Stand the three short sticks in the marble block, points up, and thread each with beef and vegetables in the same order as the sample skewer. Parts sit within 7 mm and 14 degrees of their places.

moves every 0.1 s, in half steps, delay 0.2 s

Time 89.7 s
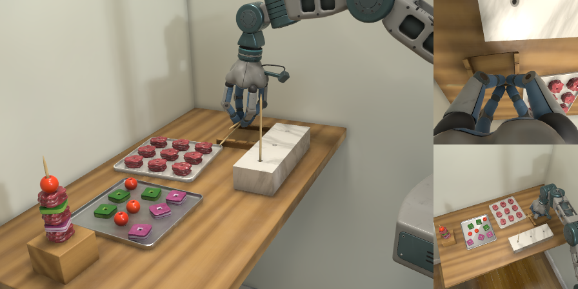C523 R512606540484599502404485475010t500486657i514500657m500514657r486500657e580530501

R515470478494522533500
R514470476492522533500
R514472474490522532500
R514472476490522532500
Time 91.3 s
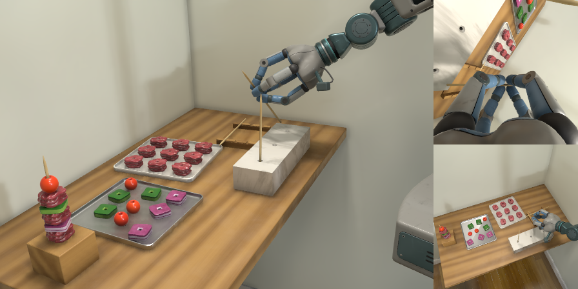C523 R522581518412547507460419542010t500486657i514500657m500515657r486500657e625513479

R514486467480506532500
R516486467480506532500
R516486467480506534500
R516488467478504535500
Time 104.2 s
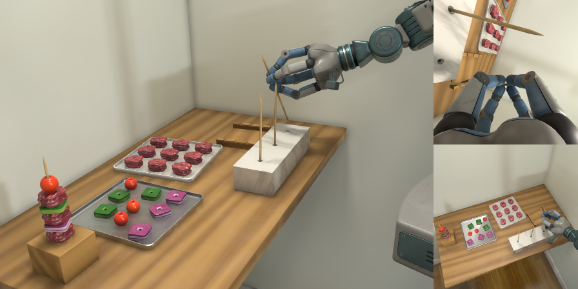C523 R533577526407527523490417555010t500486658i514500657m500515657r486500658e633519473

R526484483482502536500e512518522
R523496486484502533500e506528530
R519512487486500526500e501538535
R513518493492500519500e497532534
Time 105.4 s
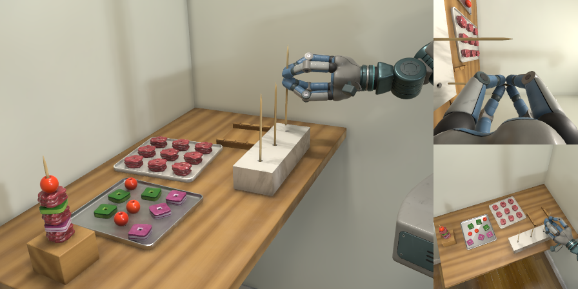C523 R540576522403501524516429569010t500486658i514500657m500515657r486500658e634528482

R500522500
R500522500
R500526500
R500536500
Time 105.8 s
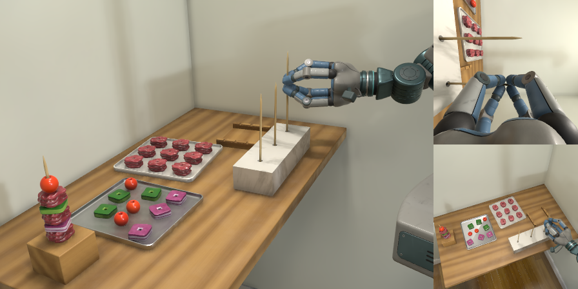C523 R540581522403502524515429569010t500486658i514500658m500515657r486500658e634530483

R500544500
R500544500
R500538500
R500524500
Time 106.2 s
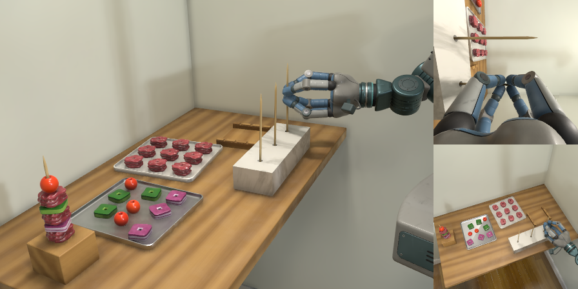C523 R540589522403502524515429569010t500486658i514500658m500515657r486500658e632537487

hold
hold
hold
Rt500501499i499500499m500498499r502500499
Rt500499500i499500500m500501500r501500500
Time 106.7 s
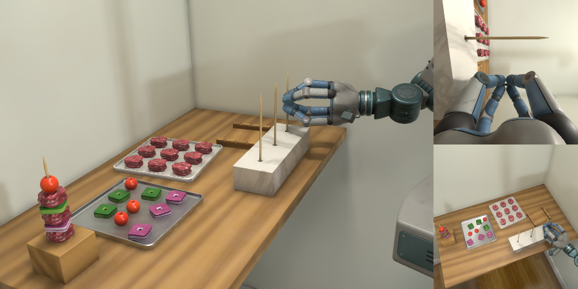C523 R540591522403502524515429569010t500486658i514500658m500515657r486500658e632539488

Rt500498500i502500500m500502500r498500500
Rt500496500i504500500m500504500r496500500
Rt500489500i511500500m500511500r489500500
Rt500482499i519500499m500517500r481500499
Rt500486500i515500500m500513500r485500500
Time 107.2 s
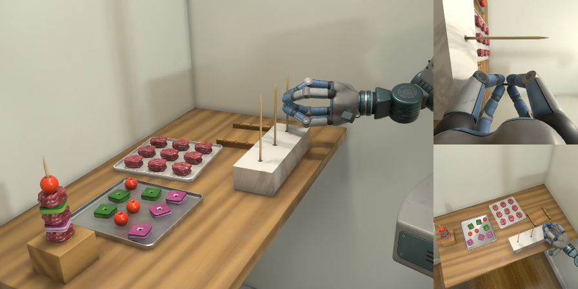C523 R540591522403502524515429569017t500483658i517500658m500518657r483500658e632539488

Ri509500500r492500500
Rr498500500
hold
R502502499
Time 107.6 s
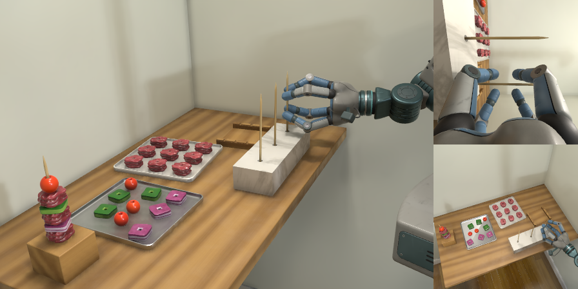C523 R540591522403502524515429569047t500467658i533500658m500533657r467500658e632539488

R504502499
R515498496
R537492490
R554478486501500498500e538466488
R562460484503500495500e545448484
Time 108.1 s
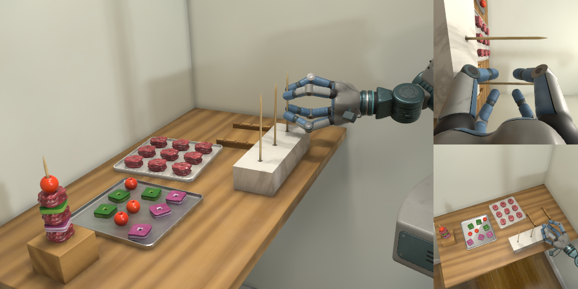C523 R543591522403502524515429569047t500467658i533500658m500533657r467500658e635538487

R542450487507498486500e537422468
R511442493512496474500
R483440498514496467500
R470444504516496465500
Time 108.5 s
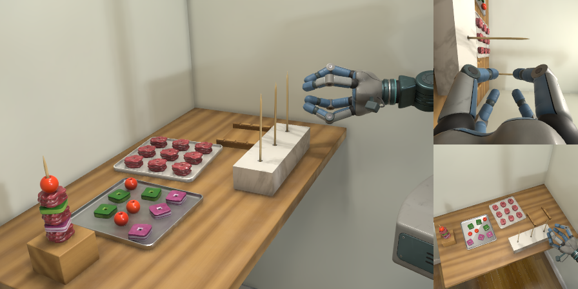C523 R553582519403508524510426566047t500467658i533500658m500533657r467500658e642523480

R464446505515494463500
R460450506515494463500
R456452507515492463500
R453456508515492463500
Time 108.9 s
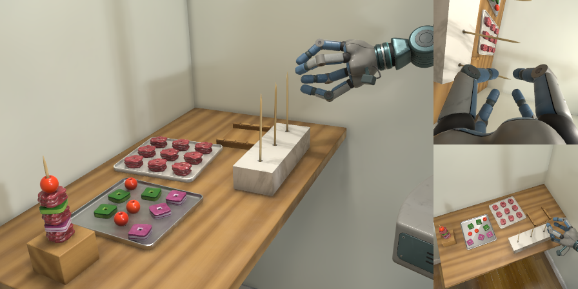C523 R546571519407530522487419557047t500467658i533500658m500533657r467500658e642507466

R448462507516490465500
R442470507514488465500
R440480507514488465500
R436490508514488465500
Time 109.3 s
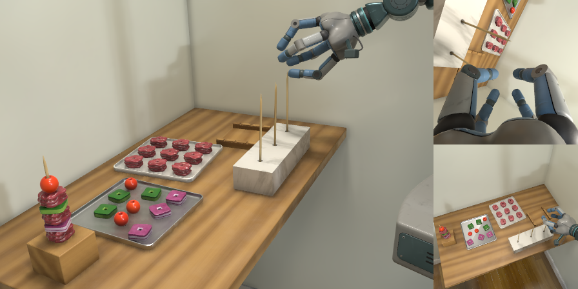C523 R538563520415548520466419548047t500467658i533500658m500533657r467500658e640504464

R436502508512486466500
R436512508509484464500
R438520508509482464500
R439526506510482466500
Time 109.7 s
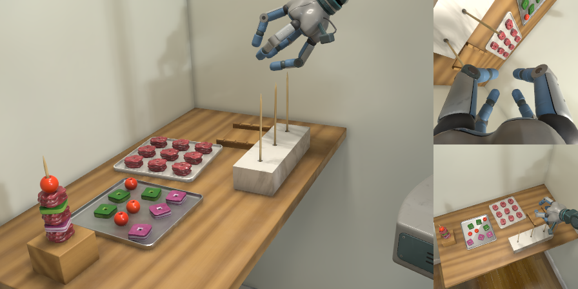C523 R525560522428567517442427536047t500467658i533500658m500533657r467500658e629504471

R442532507508482467500
R446536508506480467500e409536540
R448540507506480467500
R450544505506478467500
